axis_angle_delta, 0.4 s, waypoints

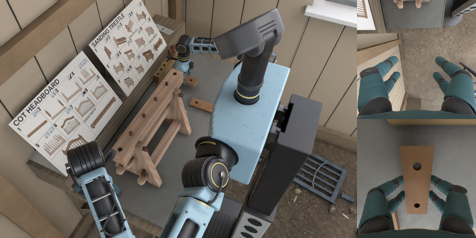R 443 -455 62, 1 0 -100, 0 -100 0, 43, tips 19 -28 130, 19 31 131, -19 30 131, -19 -29 130. L 334 359 395, 10 -1 -99, -99 3 -10, 72, tips 19 44 131, 19 -44 131, -19 -44 131, -19 44 131. Base. Camera -14 578 1201, 26 -55 -80, -91 -42 0

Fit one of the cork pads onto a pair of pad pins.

right position: 5.1 8.9 13.2; rotation: 0.23 -0.15 0.96 19.0; gripper: 2.8; thumb: 0.0 3.1 -1.3; index: 0.0 -4.8 -2.5; middle: 0.0 -4.7 -2.5; ring: 0.0 4.5 -2.4
left position: 0.0 0.0 0.0; rotation: -0.71 -0.70 0.02 0.1; gripper: 7.3; thumb: 0.0 0.0 0.0; index: 0.0 0.0 0.0; middle: 0.0 0.0 0.0; ring: 0.0 0.1 0.0
